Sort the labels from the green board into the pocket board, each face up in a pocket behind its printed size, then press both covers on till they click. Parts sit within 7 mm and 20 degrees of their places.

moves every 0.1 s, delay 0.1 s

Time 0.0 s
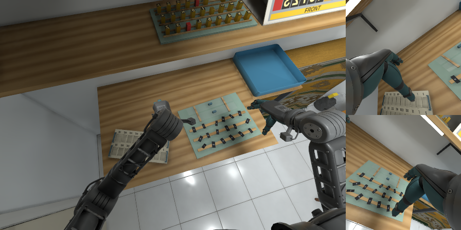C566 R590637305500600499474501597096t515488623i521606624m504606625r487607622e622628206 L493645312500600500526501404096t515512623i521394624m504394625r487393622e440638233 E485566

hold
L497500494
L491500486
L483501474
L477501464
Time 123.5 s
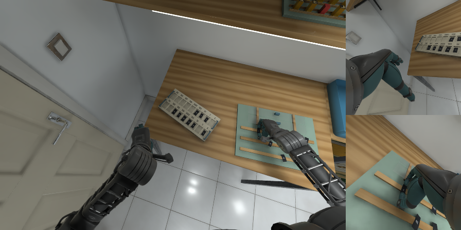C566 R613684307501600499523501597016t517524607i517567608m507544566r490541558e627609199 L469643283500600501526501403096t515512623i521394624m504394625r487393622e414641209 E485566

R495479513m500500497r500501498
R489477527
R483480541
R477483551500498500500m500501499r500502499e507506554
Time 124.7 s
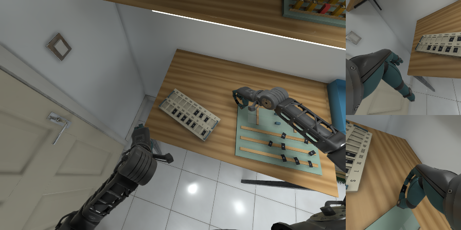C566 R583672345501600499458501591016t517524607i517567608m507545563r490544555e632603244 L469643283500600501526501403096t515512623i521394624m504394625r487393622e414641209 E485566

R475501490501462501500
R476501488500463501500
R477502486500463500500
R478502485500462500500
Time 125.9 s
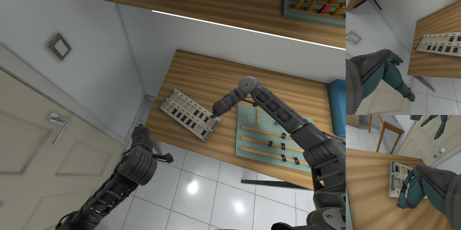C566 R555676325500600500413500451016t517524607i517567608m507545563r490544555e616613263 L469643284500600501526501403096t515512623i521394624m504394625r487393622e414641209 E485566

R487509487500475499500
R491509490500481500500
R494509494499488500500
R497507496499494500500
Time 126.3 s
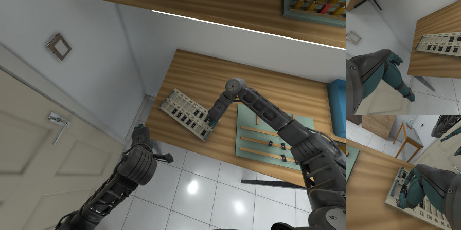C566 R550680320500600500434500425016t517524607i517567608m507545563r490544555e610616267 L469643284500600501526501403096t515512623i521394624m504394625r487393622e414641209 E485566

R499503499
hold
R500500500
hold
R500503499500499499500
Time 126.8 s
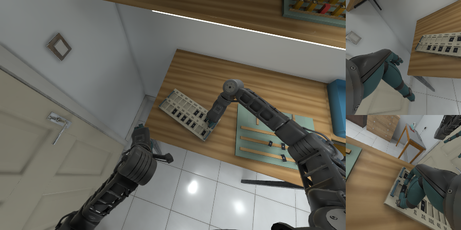C566 R550681319500600500437500423016t517524607i517567608m507545563r490544555e608617268 L469643284500600501526501403096t515512623i521394624m504394625r487393622e414641209 E485566

R499507499500498499500
R498509499500498500500
R499508500
R501505500500499500500
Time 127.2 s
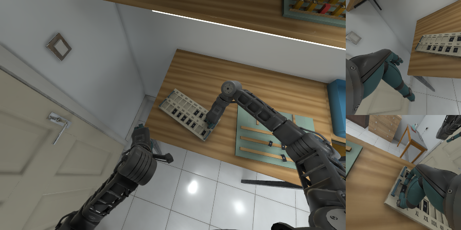C566 R549684319500600499438500421016t517524607i517567608m507545563r490544555e607617268 L469643283500600501526501403096t515512623i521394624m504394625r487393622e414641209 E485566

hold
R500501500
hold
hold
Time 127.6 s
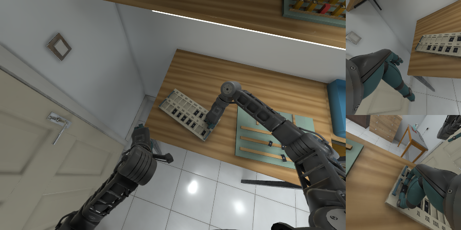C566 R549685319501600499439500421016t517524607i517567608m507545563r490544555e606618268 L469643284500600501526501403096t515512623i521394624m504394625r487393622e414641209 E485566

Re498503498
Re494511494
R499500500e489516490
R499500500e486518489
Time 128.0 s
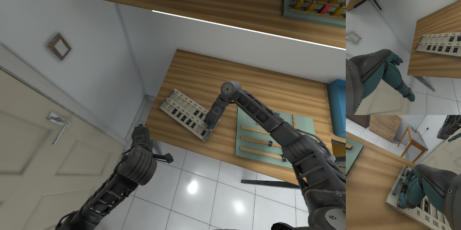C566 R549685319500600499439500421016t517524607i517567608m507545563r490544555e604622266 L469643283500600501526501403096t515512623i521394624m504394625r487393622e414641209 E485566

Re485518489
Re484518490
Re487513492
R500500500
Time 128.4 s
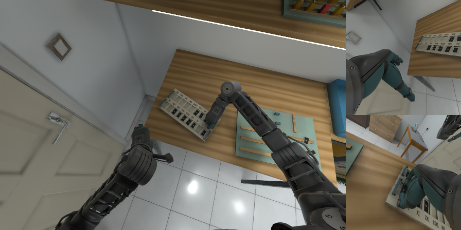C566 R549685319500600499439499421016t517524607i517567608m507545563r490544555e599627263 L469643283500600500526501403096t515512623i521394624m504394625r487393622e414641209 E485566

hold
hold
hold
R500499500i501496499
Rt500501499i500498499
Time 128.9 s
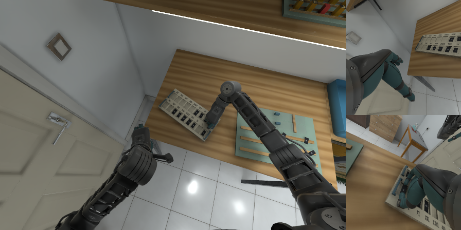C566 R549685319501600499439500421016t517525607i517567608m507545563r490544555e597629262 L469643283500600501526501403096t515512623i521394624m504394625r487393622e414641209 E485566

R500498500t500499500i500501500e504497501
R500496500t500496500i500503499
R500493500t499494501i499505500
R501489499500501500500t499495500i499507500m500499505r500498504
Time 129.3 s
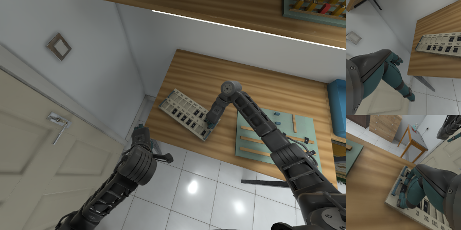C566 R549683319501600499439500421019t517522607i517569608m507545563r490544555e599628263 L469643284500600501526501403096t515512623i521394624m504394625r487393622e414641209 E485566

R507483496500504500500m500498507r500497506
R516479493500510500500m500498508r500498507
R531480486500519500500m500500506r500499506
R543483479500527500500m500501504r500499504
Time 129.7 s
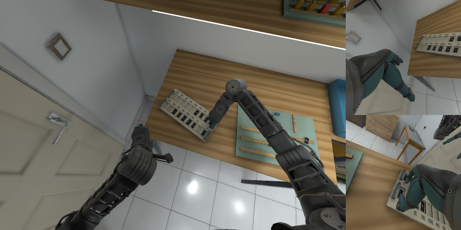C566 R553677318501600500433500425025t516518607i516575608m507543569r490541561e603627260 L469643284500600501526501403096t515512623i521394624m504394625r487393622e414641209 E485566

R551489475500531500500r500500503e541490444
R552495475500533501500m500500502e532490438
R553499474500534501500r500500501e522492434
R555501474500535500500e512494433
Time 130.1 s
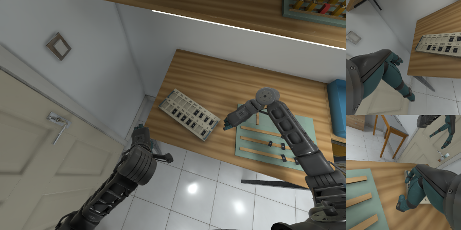C566 R575671307500600500406500467026t516518607i516575608m507543574r490541566e621622230 L469643284500600501526501403096t515512623i521394624m504394625r487393622e414641209 E485566

R557501474499535500500e501498435
R557500473500535500500
R557500473500535500500
R557501473500535499500
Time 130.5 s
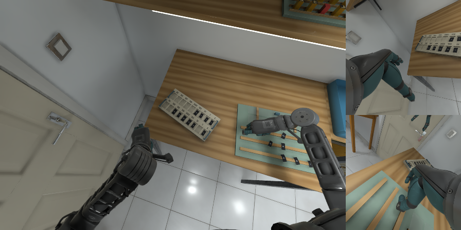C566 R596672296499600500401500512025t516518607i516575608m507543574r490540566e620621209 L469643284500600500526501403096t515512623i521394624m504394625r487393622e414641209 E485566

R557501475500535499500
R556500474500535500500
R556500474500535500500
R556500474500535500500
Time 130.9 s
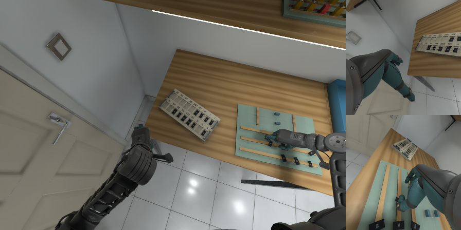C566 R621671285500600500421500561025t516518607i516575608m507543574r490540566e612621190 L469643284500600500526501403096t515512623i521394624m504394625r487393622e414641209 E485566

R556501474500535499500
R556501474499535499500
R554504475500534500500
R550507477500531500500
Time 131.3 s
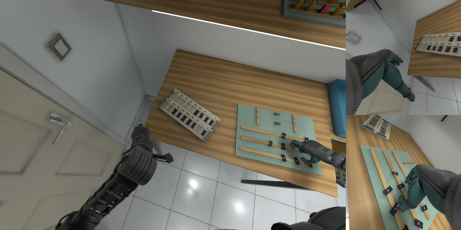C566 R645672273500600500462500593025t516518607i516575608m507543574r490540566e604622181 L469643283500600500526501403096t515512623i521394624m504394625r487393622e414641209 E485566

R541512481500526499500
R532515487500520499500
R519516492500512499500
R509513496500506499500
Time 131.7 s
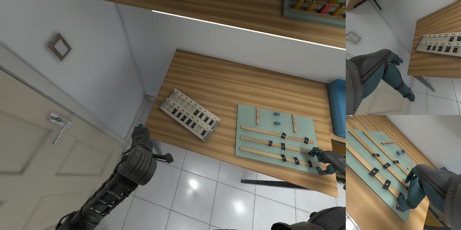C566 R663676264500600500501500600025t516518607i516575608m507543574r490540566e601623180 L469643283500600501526501403096t515512623i521394624m504394625r487393622e414641209 E485566

R502508499
hold
R500500501
hold
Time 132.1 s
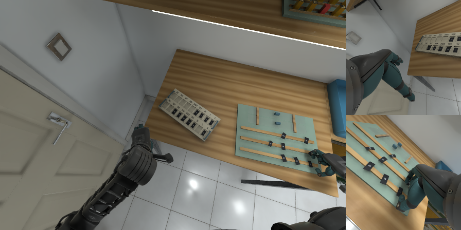C566 R666680263501600500506500600025t516518607i516575608m507543574r490540566e600624180 L469643283500600501526501403096t515512623i521394624m504394625r487393622e414641209 E485566

hold
hold
R500507499
R500513499
R499515499
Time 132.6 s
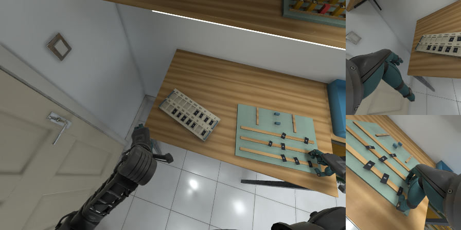C566 R666682263501600500506500600025t516518607i516575608m507543574r490540566e600625181 L469643284500600501526501403096t515512623i521394624m504394625r487393622e414641209 E485566

R500511500499499500500
R500506500
R500502500500500500500
hold
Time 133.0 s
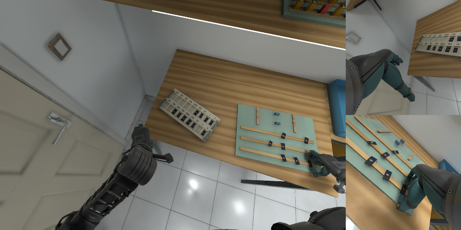C566 R666686263501600499505501600025t516518607i516575608m507543574r490540566e600626182 L469643284500600501526501403096t515512623i521394624m504394625r487393622e414641209 E485566

R500500500
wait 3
R500499500
hold
hold
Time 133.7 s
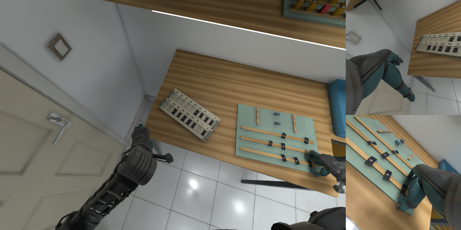C566 R666686263500600499505501600025t516518607i516575608m507543574r490540566e599626182 L469643283500600501526501403096t515512623i521394624m504394625r487393622e414641209 E485566

hold
Rt501505500i501495500
hold
Ri501495500
Ri500495500
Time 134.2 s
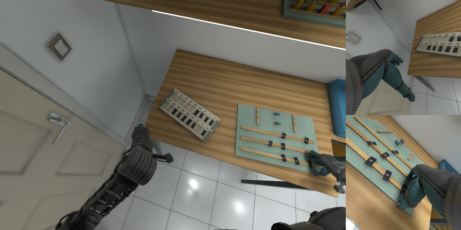C566 R666685263500600499505501600019t517522607i517571608m507543574r490540566e600626182 L469643283500600501526501403096t515512623i521394624m504394625r487393622e414641209 E485566

Ri500495500
Rt500502500i500495500
Rt500503500i501495500
Rt500501499i501498499
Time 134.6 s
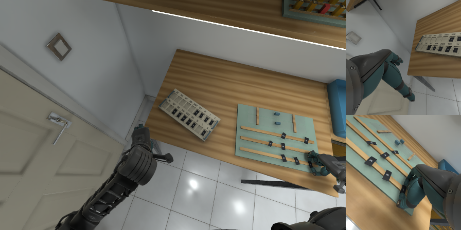C566 R666685263500600499505500600016t517523607i517566608m507543574r490540566e600626182 L469643284500600501526501403096t515512623i521394624m504394625r487393622e414641209 E485566

Rt500504498i501496498m500500497r500500498
Ri501495497r500500497
Rt500504498m500500497r500500497
Rm500500497r500500497
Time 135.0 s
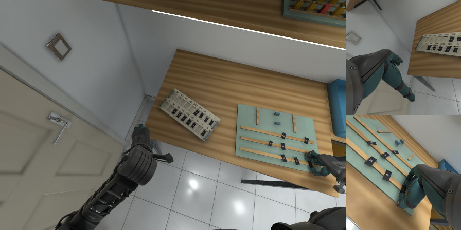C566 R666685263500600499505501600016t517524607i518566608m507543572r490540563e600626182 L469643283500600501526501403096t515512623i521394624m504394625r487393622e414641209 E485566

Rm500500497r500500497
Rm500500497r500500497
Rm500500497r500500497
hold
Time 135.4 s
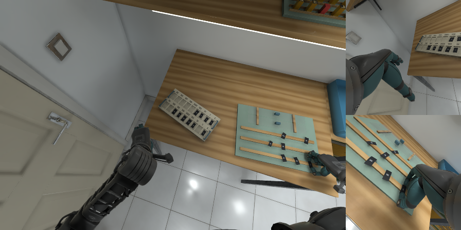C566 R666685263500600499505501600015t517524607i518567608m507543568r490540560e600626182 L469643283500600501526501403096t515512623i521394624m504394625r487393622e414641209 E485566

Rm500500497r500501497
hold
R500501500m500500497
Rm500501498r500501499
hold
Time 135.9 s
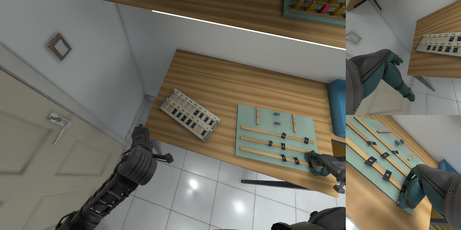C566 R666685263500600499505500600016t517524607i518567608m507543564r490541557e600626182 L469643284500600501526501403096t515512623i521394624m504394625r487393622e414641209 E485566

hold
R500495500m500501499r500501499
R498488501
R494480503500497500500
R486476504500492500500
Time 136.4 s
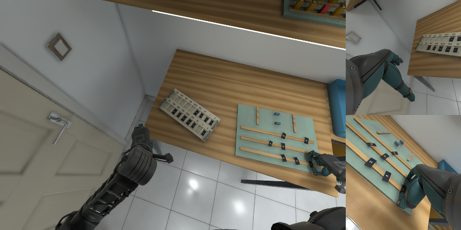C566 R665683263500600499506500600016t518524607i518567608m507545563r490543556e600625181 L469643283500600501526501403096t515512623i521394624m504394625r487393622e414641209 E485566

R471475509500484500500
R457479515500477500500
R446487519500472500500
R442493520500469501500
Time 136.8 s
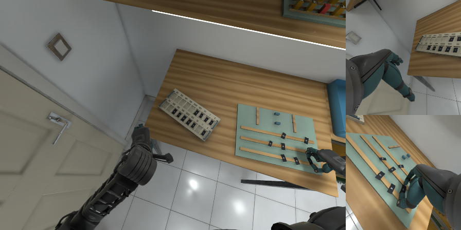C566 R651672268501600500479501598016t518524607i518567608m507545562r490543555e601622178 L469643283500600501526501403096t515512623i521394624m504394625r487393622e414641209 E485566

R440498520500468501500
R440500520500468501500
R440500520500468500500
R440500521500468500500
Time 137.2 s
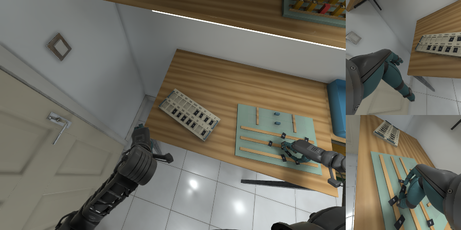C566 R625672277501600500436501577016t518524607i518567608m507545562r490543555e605621181 L469643283500600501526501403096t515512623i521394624m504394625r487393622e414641209 E485566

R440500521500468501500
R440500521500468501500
R440500520500468501500
R440499520500468501500
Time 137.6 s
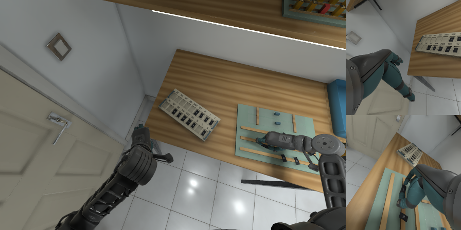C566 R599672286501600500408501539016t518524607i518567608m507545562r490543555e614622194 L469643283500600501526501403096t515512623i521394624m504394625r487393622e414641209 E485566

R441499521500468500500
R441500521500468500500
R441500521500468501500e503508563
R441500520500469501500e493510566
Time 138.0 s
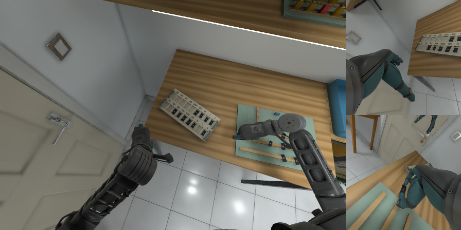C566 R574672295501600500400501492016t518524607i518567608m507545562r490543555e619624219 L469643284499600501526501403096t515512623i521394624m504394625r487393622e414641209 E485566

R440500520500469500500e483511567
R441501520500469500500e471512566
R443505520500470501500e461513561
R446509518500472501500
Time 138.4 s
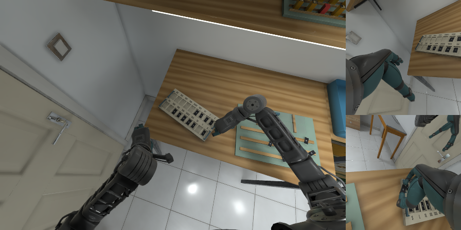C566 R552672303501600500412501453016t518524607i518567608m507545562r490543555e613628240 L469643284499600501526501403096t515512623i521394624m504394625r487393622e414641209 E485566

R457513514500477500500
R469516511500483500500
R482516506500490500500
R491512503
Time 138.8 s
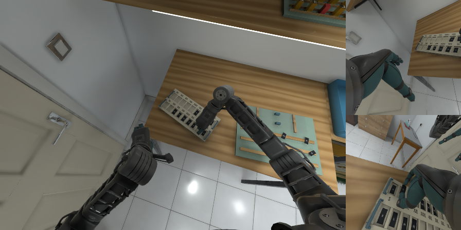C566 R532678310501600499435500424016t518524607i518567608m507545562r490543555e595631260 L469643284499600501526501403096t515512623i521394624m504394625r487393622e414641209 E485566

R498507501501499500500
hold
hold
hold
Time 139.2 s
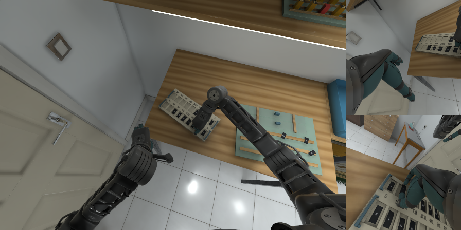C566 R531681310501600500437501423016t518524607i518567608m507545562r490543555e594632260 L469643284500600501526501403096t515512623i521394624m504394625r487393622e414641209 E485566

R499505499500504501500
R498509498499507500500
R498510498499505500500
R499507500500502500500
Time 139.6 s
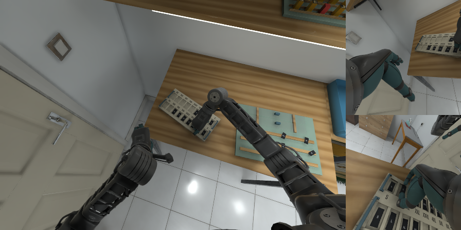C566 R530683310501600499432500427016t518524607i518567608m507545562r490543555e594632259 L469643283500600501526501403096t515512623i521394624m504394625r487393622e414641209 E485566

R500504500
hold
hold
hold
R501499501t500503498i500496498
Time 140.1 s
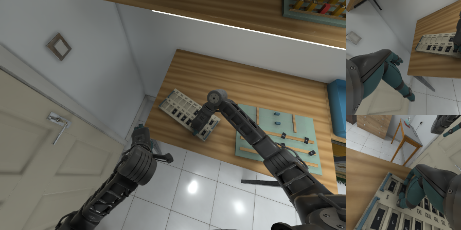C566 R530685310501600499431500427016t518524607i518567608m507545562r490543555e594633258 L469643283500600501526501403096t515512623i521394624m504394625r487393622e414641209 E485566

Rt500501500i500499500
R500498500t500499500i500501500
R500496500t499496500i500503500
R500493500t499494500i500505500
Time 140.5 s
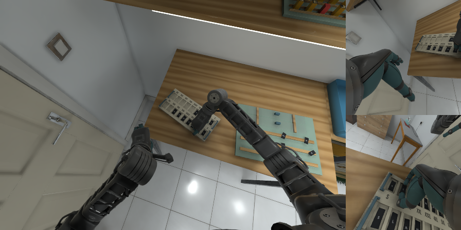C566 R530684310501600499432500427017t518524607i518567608m507545562r490543555e594633258 L469643283500600501526501403096t515512623i521394624m504394625r487393622e414641209 E485566

R501489500500502500500t499493500i499509500m500499505r500498505
R508483499500507500500m500498507r500499505
R517478498500513500500i499505499m500499508r500499505
R530479497500521500500m500500506r500499506
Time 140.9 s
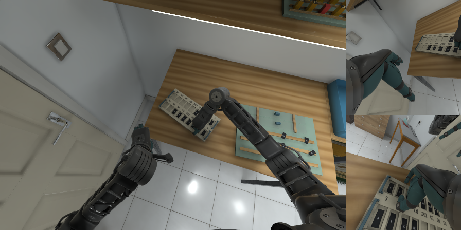C566 R533678310501600500427500432028t517517607i517576608m507543568r490542560e599632256 L469643284500600501526501403096t515512623i521394624m504394625r487393622e414641209 E485566

R539483496500529501500m500500505e533495463
R545490495500534501500r500499504e533494453
R548495495500537500500e529493449
R549498496500537500500e523493447
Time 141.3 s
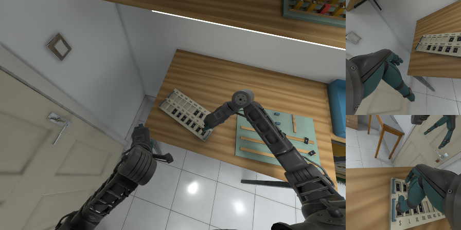C566 R550672308500600500405500470029t517516607i516577607m507543574r490540565e612629237 L469643283500600500526501403096t515512623i521394624m504394625r487393622e414641209 E485566

R548500496500537500500e514495447
R548500496500537500500e505497448
R548500496500537500500
R549500496500537500500
